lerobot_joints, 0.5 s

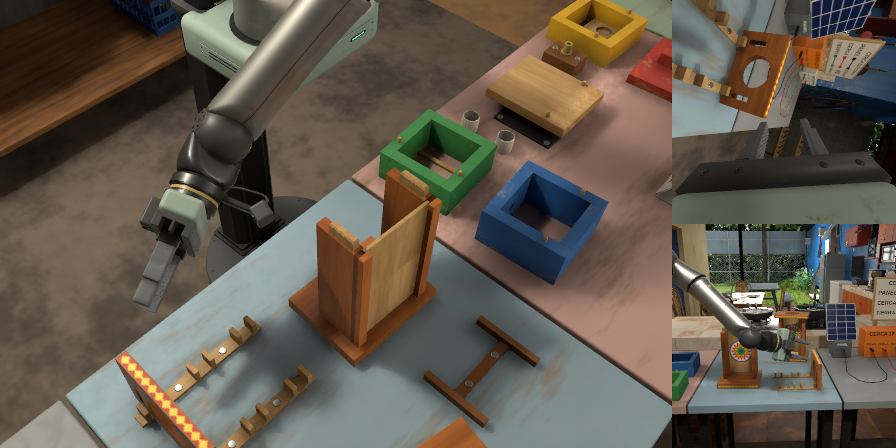R joints 7 56 -57 121 1 -41 122, 372 -538 173, 33 -88 -35, 38 -22 90, 46. Torso joints 592. Camera 816 -710 831, -42 47 -78, 75 66 0
{"j1.pos": 7.4, "j2.pos": 56.4, "j3.pos": -56.8, "j4.pos": 120.9, "j5.pos": 0.8, "j6.pos": -40.8, "j7.pos": 121.7, "grip.pos": 41, "t1.pos": 592.2}

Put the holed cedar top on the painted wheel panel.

{"j1.pos": 9.0, "j2.pos": 76.1, "j3.pos": -49.1, "j4.pos": 107.5, "j5.pos": 32.3, "j6.pos": -56.2, "j7.pos": 125.9, "grip.pos": 41, "t1.pos": 592.9}
